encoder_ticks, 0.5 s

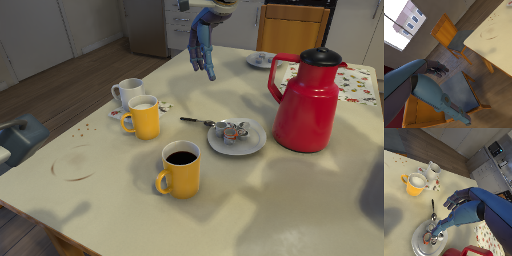R joints 136 48 -124 106 80 -80 97, 767 -318 225, -6 9 -99, 73 -67 -11, 66, tips 15 -1 144, 23 80 142, 6 81 142, -10 83 137. L joints 78 45 -47 111 54 -98 48, 762 247 234, 0 0 -100, -100 0 0, 116, tips 15 27 139, 23 -111 142, 6 -111 142, -10 -112 137. Torso joints 231. Camera 526 226 480, 37 -72 -59, -90 -44 -2
3591,2593,635,3251,2958,1139,3156,66,15,-1,144,23,80,142,6,81,142,-10,83,137,2938,2562,1509,3309,2659,933,2595,116,15,27,139,23,-111,142,6,-111,142,-10,-112,137,231

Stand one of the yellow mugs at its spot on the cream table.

3509,2478,638,3033,3030,1086,3269,65,15,1,143,23,81,142,6,81,142,-10,83,137,2937,2562,1509,3310,2659,934,2595,116,15,27,139,23,-111,142,6,-111,142,-10,-112,137,231
